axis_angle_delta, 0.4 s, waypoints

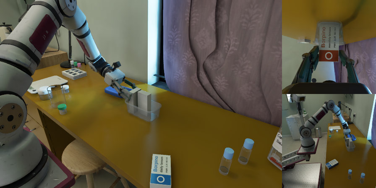R 820 15 91, 3 -92 -38, 100 4 -2, 59. Camera 303 -481 455, 67 58 -46, 65 -76 -1

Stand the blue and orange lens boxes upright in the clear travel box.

position: 0.0 0.2 0.3; rotation: 0.60 0.79 -0.11 0.1; gripper: 7.4
